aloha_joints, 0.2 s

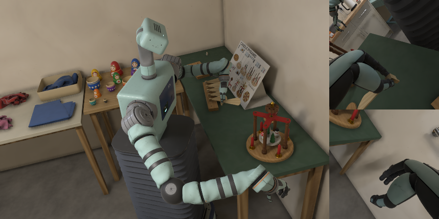R joints 45 50 -28 79 96 -76 -3, 574 -272 942, -1 0 -100, 72 70 0, 35, tips 12 15 104, 18 63 106, 4 63 105. L joints -15 51 21 117 130 -114 -28, 258 383 912, -7 -1 -100, -23 97 1, 1, tips 13 -29 104, 14 -47 106, 5 -38 53. Torso joints 297. Base. Camera 548 -1029 1897, -35 74 -57, 93 32 -16
[-0.268, 0.892, 0.359, 2.037, 2.261, -1.984, -0.492, 0.01, 0.013, -0.029, 0.104, 0.014, -0.047, 0.106, 0.005, -0.038, 0.053, 0.783, 0.870, -0.493, 1.379, 1.682, -1.335, -0.048, 0.44, 0.012, 0.015, 0.104, 0.018, 0.063, 0.106, 0.004, 0.063, 0.105, 0.297, 0.000, 0.000, 0.000]

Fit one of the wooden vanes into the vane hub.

[-0.101, 0.962, 0.253, 2.035, 2.289, -1.960, -0.401, 0.00, 0.015, -0.050, 0.096, 0.017, -0.027, 0.096, 0.005, -0.038, 0.053, 0.782, 0.871, -0.493, 1.381, 1.683, -1.335, -0.048, 0.44, 0.013, 0.015, 0.104, 0.018, 0.063, 0.106, 0.004, 0.063, 0.105, 0.297, 0.000, 0.000, 0.000]
